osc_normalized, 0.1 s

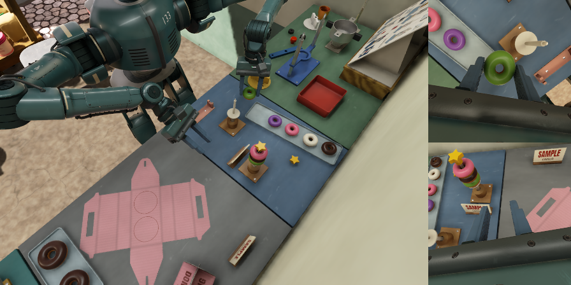R 476 -71 999, 71 31 -64, 40 -92 0, 34. L 391 200 968, 21 -20 -96, -70 -72 0, 49. Base. Camera 778 -269 1627, -40 31 -86, 62 78 0

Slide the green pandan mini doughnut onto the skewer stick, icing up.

[0.000, 0.000, 0.000, 0.000, 0.000, 0.000, 0.38, -0.036, -0.062, 0.072, 0.008, 0.008, -0.113, 0.13, 0.000, 0.000, 0.000]
